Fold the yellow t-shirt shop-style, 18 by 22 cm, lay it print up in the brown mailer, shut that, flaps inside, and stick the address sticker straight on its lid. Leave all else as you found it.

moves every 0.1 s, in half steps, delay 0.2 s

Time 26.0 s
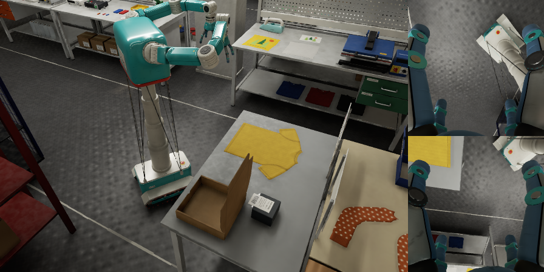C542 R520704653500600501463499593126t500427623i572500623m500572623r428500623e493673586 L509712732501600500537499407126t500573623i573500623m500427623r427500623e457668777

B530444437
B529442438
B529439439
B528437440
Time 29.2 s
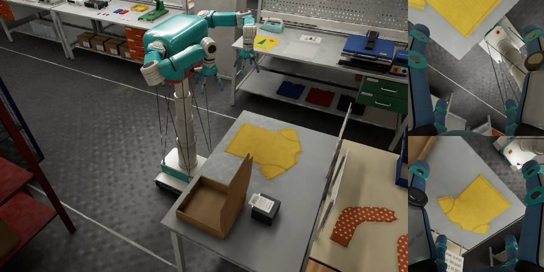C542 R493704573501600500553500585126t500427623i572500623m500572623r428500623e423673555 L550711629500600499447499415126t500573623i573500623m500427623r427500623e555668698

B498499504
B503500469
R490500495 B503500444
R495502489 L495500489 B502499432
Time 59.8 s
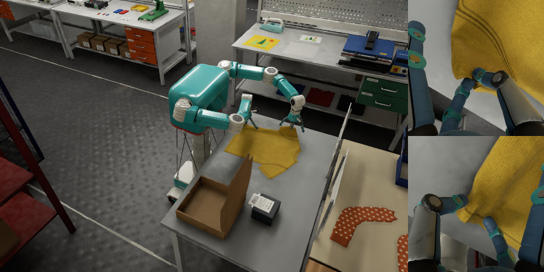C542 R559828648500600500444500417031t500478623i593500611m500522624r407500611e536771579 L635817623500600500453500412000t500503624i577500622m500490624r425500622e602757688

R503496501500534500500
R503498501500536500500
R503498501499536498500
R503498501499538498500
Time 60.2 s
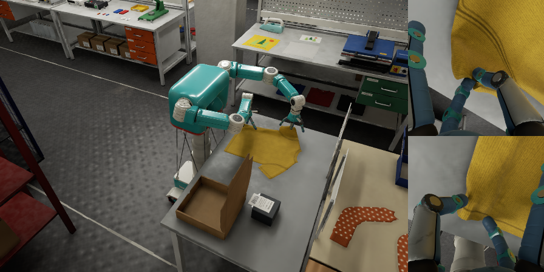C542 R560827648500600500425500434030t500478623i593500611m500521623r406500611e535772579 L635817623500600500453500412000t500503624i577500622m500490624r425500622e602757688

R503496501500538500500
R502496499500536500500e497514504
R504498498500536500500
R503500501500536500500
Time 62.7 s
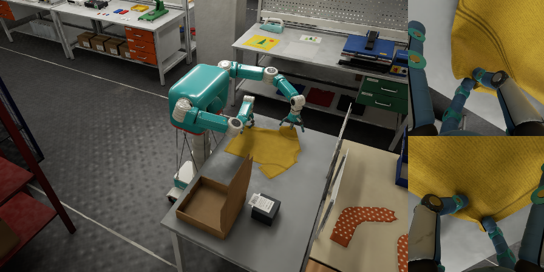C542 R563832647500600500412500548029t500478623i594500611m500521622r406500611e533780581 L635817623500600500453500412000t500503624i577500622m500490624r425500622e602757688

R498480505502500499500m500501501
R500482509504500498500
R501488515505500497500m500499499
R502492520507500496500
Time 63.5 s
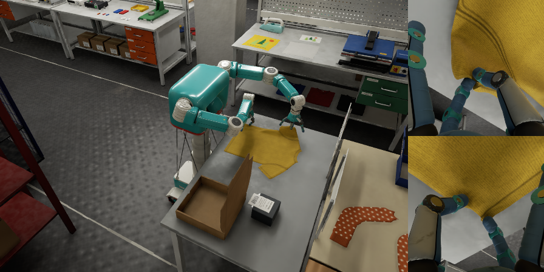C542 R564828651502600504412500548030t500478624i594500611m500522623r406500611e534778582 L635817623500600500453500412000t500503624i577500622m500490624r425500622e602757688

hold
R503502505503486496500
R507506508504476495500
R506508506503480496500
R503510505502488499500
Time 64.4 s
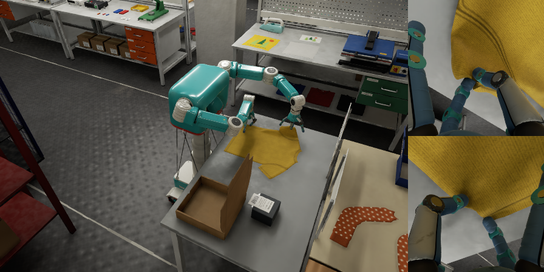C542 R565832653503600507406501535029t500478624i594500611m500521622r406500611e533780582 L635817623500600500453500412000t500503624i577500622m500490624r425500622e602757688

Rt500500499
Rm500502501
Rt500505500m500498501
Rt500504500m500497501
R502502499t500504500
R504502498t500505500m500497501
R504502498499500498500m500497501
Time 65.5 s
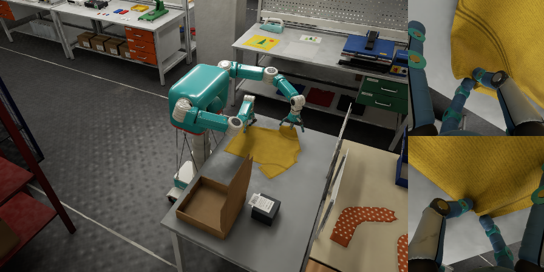C542 R566832653504600507406501535014t500486623i594500611m500514622r406500611e533779582 L635817623500600500453500412000t500503624i577500622m500490624r425500622e602757688

R503502496t500505500m500497501
Rt500505500m500496501
Rt500506500m500496501
Rt500506499m500499500r498500498
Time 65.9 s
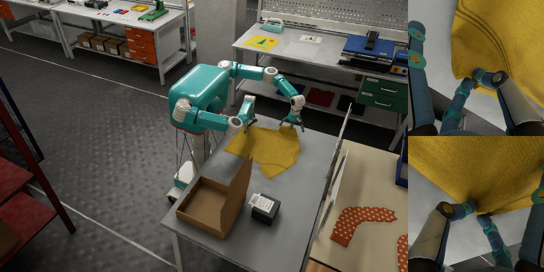C542 R567832652504600507406501535005t500492624i594500611m500510623r406500611e533779582 L635817623500600500453500412000t500503624i577500622m500490624r425500622e602757688

R502504499t500505499i502500498m500499500
Rt500516490i501500499m500479487r499500499
Rt500526479i499500501m500464471r501500501
Rt500532468i496500503m500458454r504500503
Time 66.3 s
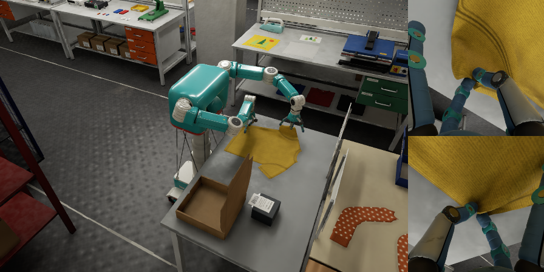C542 R567831652504600507406501535002t500495625i594500611m500510624r406500611e534779582 L635817623500600500453500412000t500503624i577500622m500490624r425500622e602757688

R497498499t500532469i495500504m500458455r505500504
R495490498i494500504r505500504
R494482497502500499500i494500504m500459456r506500504
R491476496505502497500r504500503
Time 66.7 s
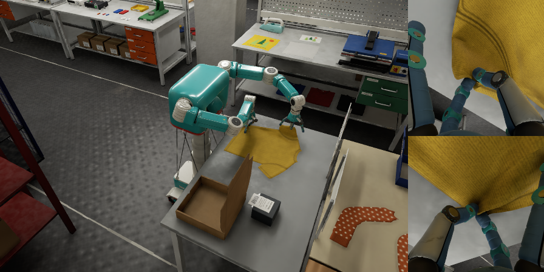C542 R567831652504600507406501535000t500496623i589500615m500509623r411500615e534779582 L635817623500600500453500412000t500503624i577500622m500490624r425500622e602757688

R489472497507506496500i494500503
R491474496507510496500i495500503r502500501
R494484497506508499500i495500503r501500500
Ri495500503
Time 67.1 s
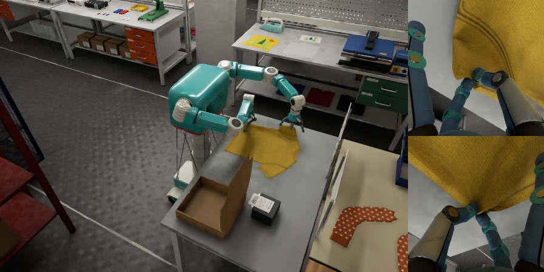C542 R565826651506599511408502538000t500496623i582500619m500509623r415500618e533778578 L635817623500600500453500412000t500503624i577500622m500490624r425500622e602757688

R498496501r503500501
Ri498500501r505500503
Rr506500503
Rr505500503
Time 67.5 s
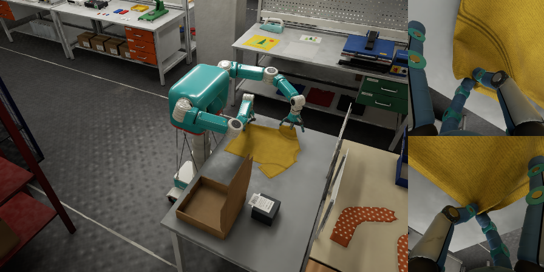C542 R565825651506599513408501540000t500496623i578500621m500509623r418500619e533778577 L635817623500600500453500412000t500503624i577500622m500490624r425500622e602757688

R497494499 L496494497
R495486496504504498500i499500500r503500501 L493486492
R494478489507508496500r501500500e495506478 L490478485
R491474487509508495500e492510473 L487476480
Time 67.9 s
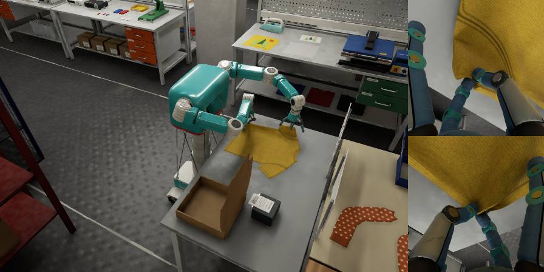C542 R565824650507599513409501541000t500496623i577500621m500509623r423500622e533778576 L635816622500600500453500412000t500503624i577500622m500490624r425500622e602756687

R490474485511508496500i499500500r501500500 L484476475
R489476483513508495500r501500500 L483476468
R487480480513506495500 L481480465498500496500
R486482478512504493500 L478484464497500495500
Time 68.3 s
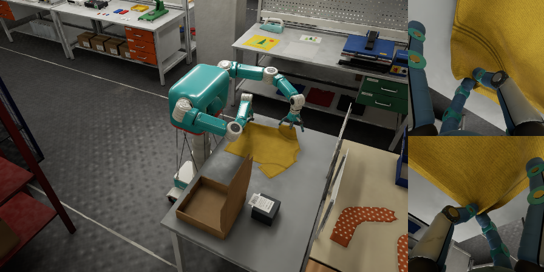C542 R563819647511597521411500546000t500496623i576500622m500509623r425500622e531780569 L632812617500600500453500412000t500504624i577500622m500490624r425500622e601754683

R486486478512502493500 L478486464496500493500
R485490476512500493500 L476488461496500493500
R486494478511500494500 L476492461496500493500
R487496480511500494500 L477498462497500495500
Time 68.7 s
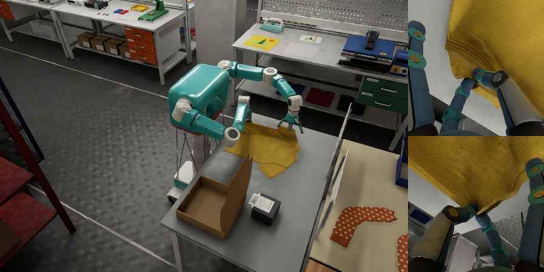C542 R560816642516594530412500548000t500496623i575500622m500509623r425500622e527783560 L627809608505600497453500412000t500504624i577500622m500490624r425500622e599753678

R488500482509500495500 L478504464497500495500
R488502482507498496500 L478508464497500495500
R489502483507498496500 L478512464497500495500
R490502485509500495500 L478514464497500495500
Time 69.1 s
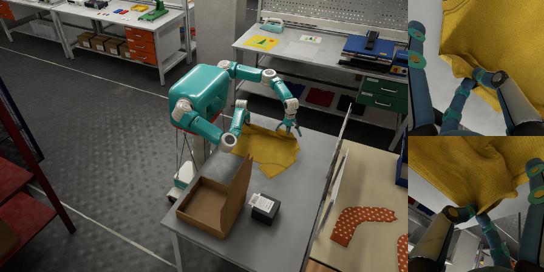C542 R558817638520591537412500548000t500496623i575500622m500509623r425500622e522787553 L623810600509600495453500412000t500504624i577500622m500490624r425500622e596753672

R490504485507502496500 L478516464497502495500
R490504485504500498500 L479516466497500495500
R491502487502500499500 L480516468497500495500
R491504487 L480518468497500495500
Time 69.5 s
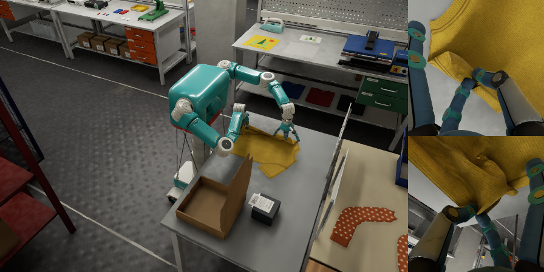C542 R556818635522589541412500548000t500496623i575500622m500509623r425500622e518790548 L618814592512599493453500412000t500504624i577500622m500490624r425500622e592755666

R491504487 L480520468497500495500
R492504489 L482518471
R493504492 L486516478498500496500
R494504494 L488514482
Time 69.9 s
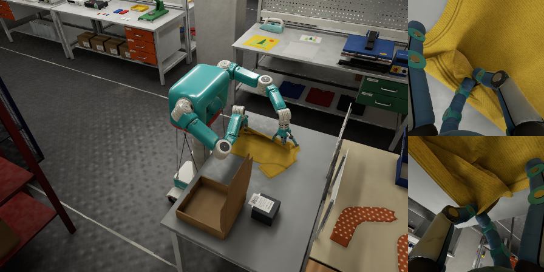C542 R555819632522588541412500548000t500496623i575500622m500509623r425500622e515791545 L615819585515598492453500412000t500504624i577500622m500490624r425500622e588758659

R495502496 L492508489
L497502495499500498500
hold
hold
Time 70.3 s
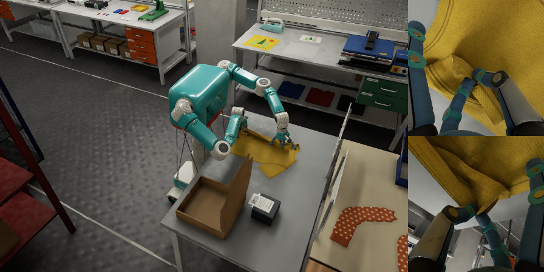C542 R554820631522588541412500548000t500496623i575500622m500509623r425500622e514791544 L613822582517598491453500412000t500504624i577500622m500490624r425500622e585759657

hold
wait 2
Re504490495 L498496501
Re511466487
R498496501e519438480
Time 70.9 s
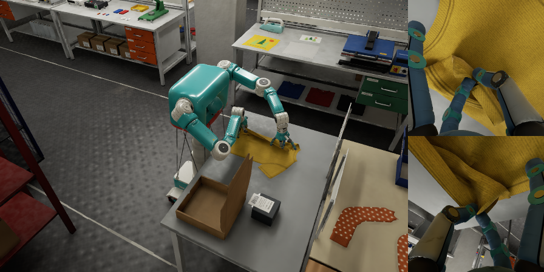C542 R554820631522588541412500548000t500496623i575500622m500509623r425500622e514790544 L613822582517598491453500412000t500504624i577500622m500490624r425500622e586760657

Re520430482
Re519430485
R499496503e518432492
Re514446497
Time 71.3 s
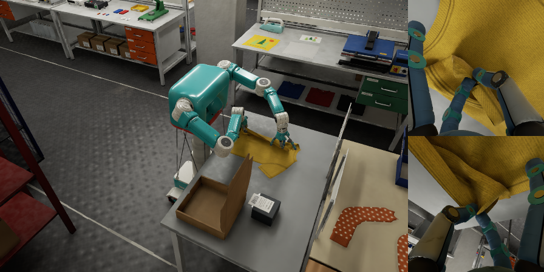C542 R554820631522588541412500548000t500496623i575500622m500509623r425500622e518777540 L613822582517598491453500412000t500504624i577500622m500490624r425500622e586759657

hold
R497498499
hold
hold
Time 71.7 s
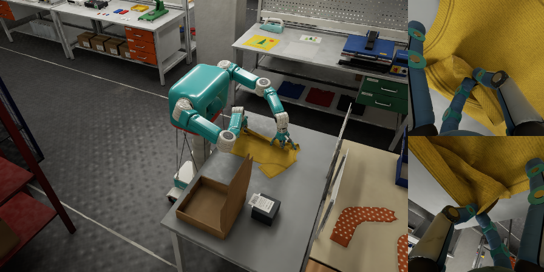C542 R554820631522588541412500548000t500496623i575500622m500509623r425500622e520770539 L613821582517598491453500412000t500503624i577500622m500490624r425500622e586759657

hold
Ri494500501
Ri482500505
Ri482500505
Ri483500503
Ri488500501
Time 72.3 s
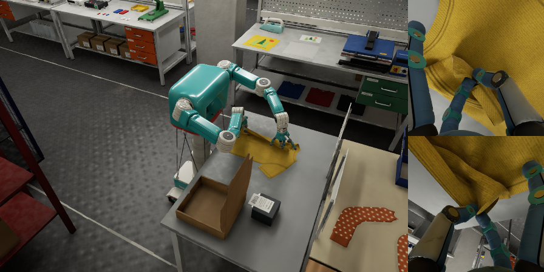C542 R554820631522588541412500548000t500496623i566500624m500509623r425500622e520770539 L613821582517598491453500412000t500504624i577500622m500490624r425500622e586759657

Ri491500500
Ri492500499
Ri493500499
Ri493500498
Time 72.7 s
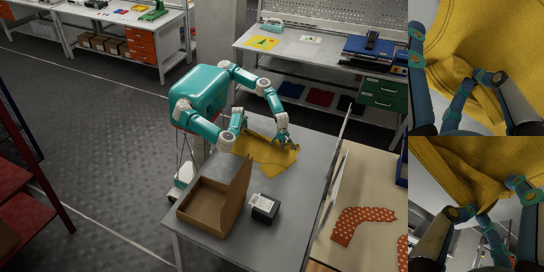C542 R554820631522588541412500548000t500496623i551500626m500509623r425500622e520770539 L613821582517598491453500412000t500504624i577500622m500490624r425500622e586759657

Ri494500498
Ri495500498
hold
hold
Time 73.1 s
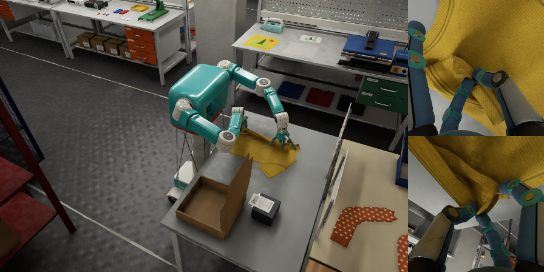C542 R554820631522588541412500548000t500496623i541500624m500509623r425500622e520770539 L613821582517598491453500412000t500504624i577500622m500490624r425500622e586759657

R501494506505500497500 L502492508
R503490510509500495500 L506486515501500502500
R508486514512500493500 L509480520502500504500
R511482519517500489500 L511476524502500504500
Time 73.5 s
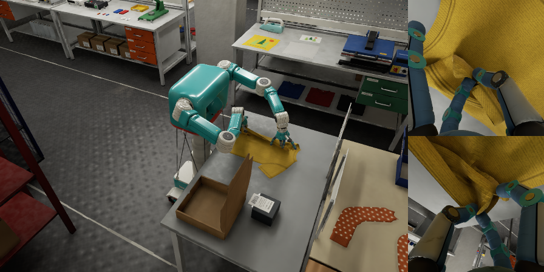C542 R554819632523587544412500548000t500496623i540500623m500509623r425500622e519771539 L614820584517598491453500412000t500503624i577500622m500490624r425500622e587759658

R510484522518500488500e490516494 L513476527502500504500
R507486521519500489500 L513476527502500504500
R509490520518500490500 L513478525502500504500
R509494520518500490500 L511482524502500504500
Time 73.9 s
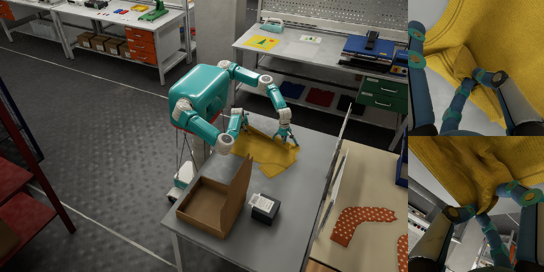C542 R557816636530578555412500548000t500496623i540500623m500509623r425500622e517774538 L617816589514599493453500412000t500504624i577500622m500490624r425500622e591756663

R510498522519500489500 L512484526502500504500
R510500522519500489500 L511484524502500504500
R509500520519500489500 L512484521502500504500
R508500518519500489500 L509486520502500504500
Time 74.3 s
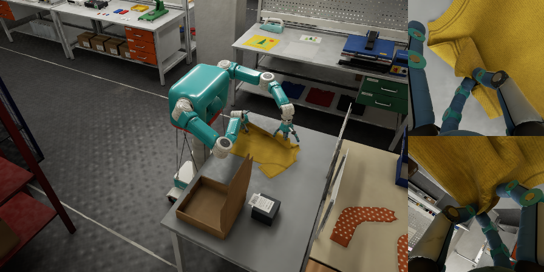C542 R559815641535567565412500547000t500496623i540500623m500509623r425500622e514782538 L620813594511599494453500412000t500504624i577500622m500490624r425500622e593754667

R508504518518500490500 L510486522502500504500
R508506518517500489500 L509488520502500504500
R507506517515500490500e488528507 L506490515
R504504511511500494500e493518504 L503494510501500502500
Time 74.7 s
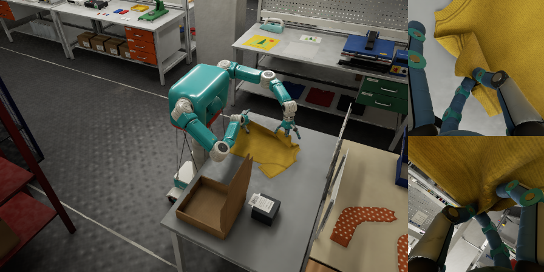C542 R562816645540555574412500547000t500496623i540500623m500509623r425500622e511790539 L622811599508600495453500412000t500504624i577500622m500490624r425500622e595753670

R501500506505500497500 L501496506
hold
hold
R498498501
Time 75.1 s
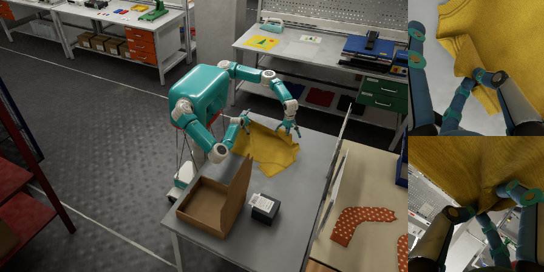C542 R563817647541550576412500547000t500496623i540500623m500509623r425500622e510793540 L623810600508600496453500412000t500504624i577500622m500490624r425500622e596753671

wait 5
R494498494504500498500 L497498495499500498500
R492498489505500497500 L492502489
R487498480509500495500 L488506482498500496500
R487498475512500493500 L485508476497500495500
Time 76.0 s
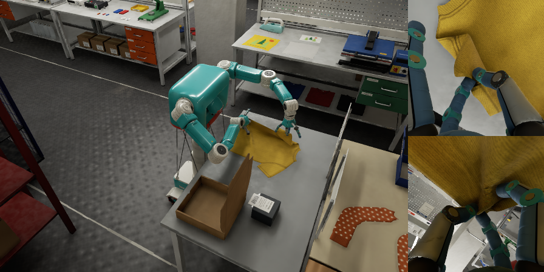C542 R562817646541549577412500547000t500496623i540500623m500509623r425500622e508793538 L622811599508600495453500412000t500504624i577500622m500490624r425500622e595753670

R487498475514500492500 L485510476497500495500
R486498478512500493500 L485512476497500495500
R487500480509500495500 L486514478497500495500
R488500482507500496500e480494481 L486516478
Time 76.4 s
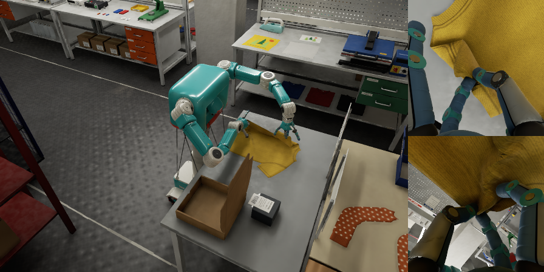C542 R560817641544540581412500547000t500496623i540500623m500509623r425500622e500796533 L619813594511599494453500412000t500504624i577500622m500490624r425500622e593755667

R490502482505500497500 L486516478499500498500
R490502482504500498500 L487518480499500498500
R490504485504500498500 L487518480498500496500
R491504487505500497500 L487518480
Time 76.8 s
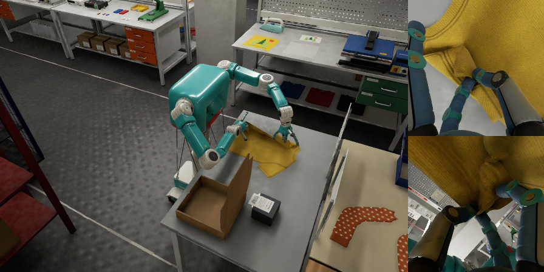C542 R558817637545534583412500548000t500496623i540500623m500509623r425500622e496794529 L617817589513599493453500412000t500504624i577500622m500490624r425500622e590757662

R493502492 L491514484499500498500
R496502493502500499500 L492512490499500498500
hold
L497500499
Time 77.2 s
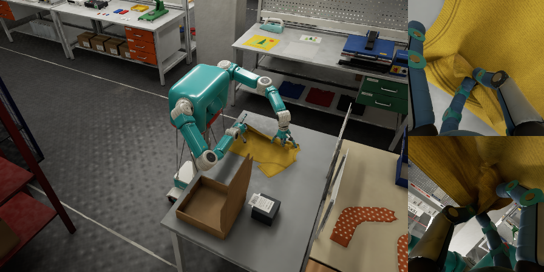C542 R556818634545531584412500548000t500496623i540500623m500509623r425500622e494794528 L615821585515599492453500412000t500504624i577500622m500490624r425500622e587759659

hold
hold
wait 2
R494498497 L497498499
R492500493 L497500495
